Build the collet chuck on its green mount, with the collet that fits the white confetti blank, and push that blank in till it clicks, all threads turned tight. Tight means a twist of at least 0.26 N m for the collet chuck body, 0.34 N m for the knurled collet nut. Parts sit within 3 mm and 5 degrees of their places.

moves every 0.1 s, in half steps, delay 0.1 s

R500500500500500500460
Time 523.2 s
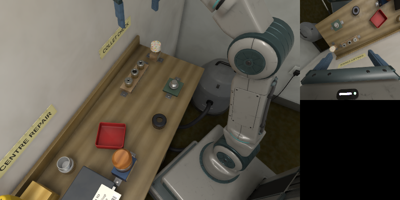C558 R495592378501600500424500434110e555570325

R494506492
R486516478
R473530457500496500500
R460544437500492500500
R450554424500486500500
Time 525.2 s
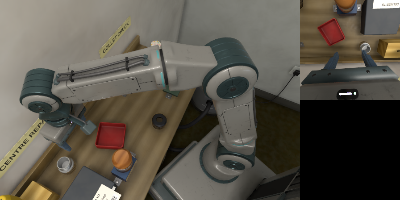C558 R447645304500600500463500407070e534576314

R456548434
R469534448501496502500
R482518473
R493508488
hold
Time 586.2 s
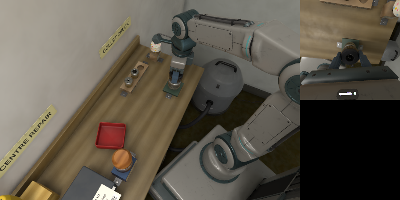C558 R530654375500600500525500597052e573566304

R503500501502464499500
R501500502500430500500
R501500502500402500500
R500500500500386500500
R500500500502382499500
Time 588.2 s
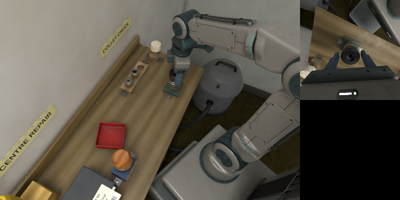C558 R530654375500600499524499403067e575566306

R500500500500382500500
R500498500500382500500
R500500500500384500500
R502500499500384500500
R500500500500386500500
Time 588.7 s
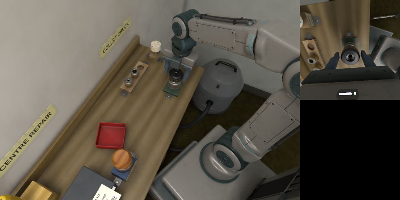C558 R530654375500600500596500471067e576566306

R501500502502402499500
R500500500502426499500
R500500500500458500500
hold
hold
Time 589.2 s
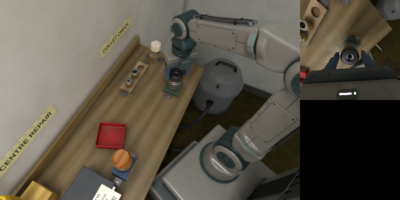C558 R530654375500600500594500535067e576566306

hold
R500500500500516500460
R500500500500536500460
R500500500500568500460
R500500500500596500490
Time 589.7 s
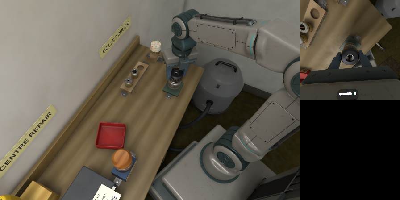C558 R530654375500600500598500519052e576566306

R500500500500614500490
R500500500500616500490e493500494
R500500500500616500500
R498500501501616502500
R498500501501616502500
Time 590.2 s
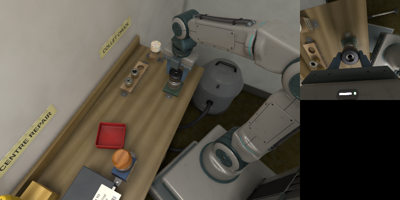C558 R530654375500600500571500429052e575566305

R498500501501616502500
R498500501501618502500
R498500501501618502500
R497500503501616502500
R497500503501616502500
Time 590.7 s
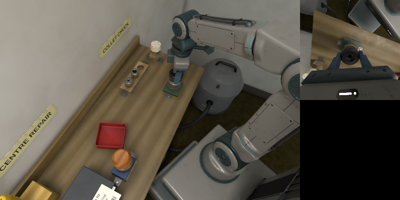C558 R530654374501600500476500403052e575566305

R497500503501616502500
R497500503501616502500
R497500503501616502500
R498500505501616502500
R500500504501616502500
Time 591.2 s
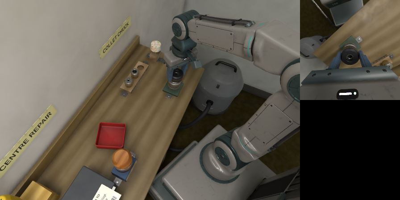C558 R530654374500600499405500469052e574566305

R500500504501616502500
R500500504503618501500
R500500504503618501500
R500500504503616501500
R502500504503616501500
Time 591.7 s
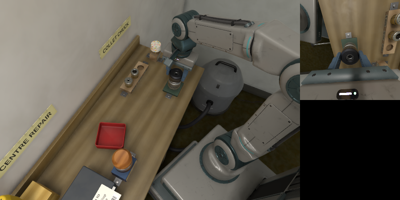C558 R530654374500600500424501565052e574566304

R502500504503616501500
R502500504502614499500
R502500504502596499500
R502500504502574499500
R503500503502542499500
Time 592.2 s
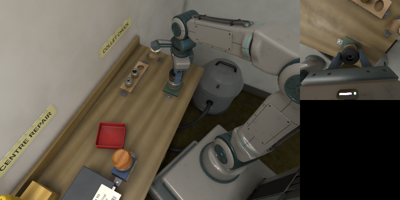C558 R529654375500600500506500600052e573566304

hold
hold
hold
R500500500500500500500
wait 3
R503500501502484499514
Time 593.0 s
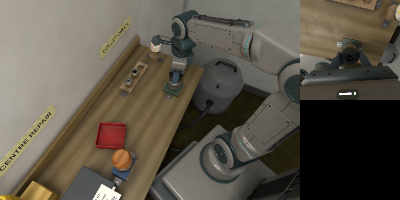C558 R529654375500600500519500598052e573566304

R503500503502464499500
R501500502500430500500
R500500500500402500500
R500500500500388500500
R500498500500386500500
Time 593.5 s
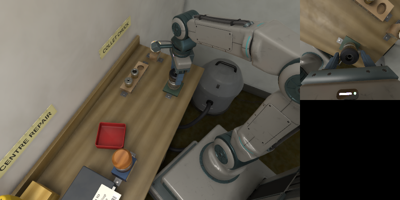C558 R530654375500600500465500594066e574566304

R501500502500384500500
R500500500500384500500
R500500500502384499500
R500500500502384499500
R500500500500384500500
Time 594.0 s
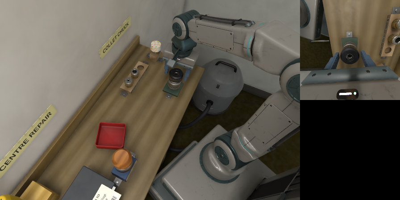C558 R530654375500600501402500520066e574566304

R500500500500384500500
R500500500500384500500
R500500500502384499500
R500500500502386499500
R500500500501386497500
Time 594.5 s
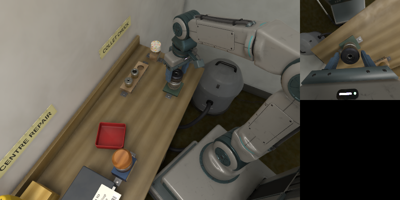C558 R530654375499600500431500427066e575566305

R500500500499384498500
R500500500500384500500
R500500500500384500500
R502498499500384500500
R500500500500384500500
